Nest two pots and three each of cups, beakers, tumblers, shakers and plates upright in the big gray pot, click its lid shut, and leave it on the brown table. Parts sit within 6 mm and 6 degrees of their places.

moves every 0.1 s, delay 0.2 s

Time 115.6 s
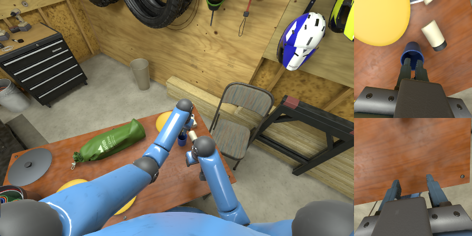C554 R518677314495599512596502528056e553650242 L505687361500600500590500455013e469633291 E500554

L497515494
L498521496
L499521499
L500517500500501500516
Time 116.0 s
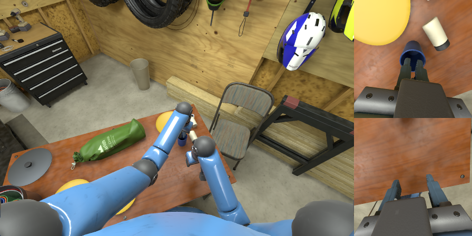C554 R518677314495599512596502528056e553650242 L505692360500600500590500455013e468635289 E500554

L500511500
L500506500500500500500
L500503500
hold
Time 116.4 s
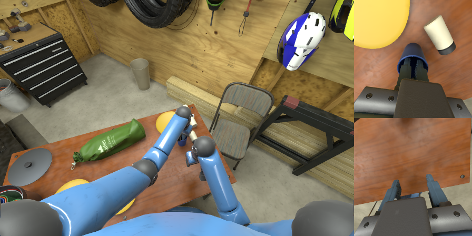C554 R518677314495599512596502528056e553650241 L504699359500600500589500455013e468635289 E500554

hold
hold
hold
hold
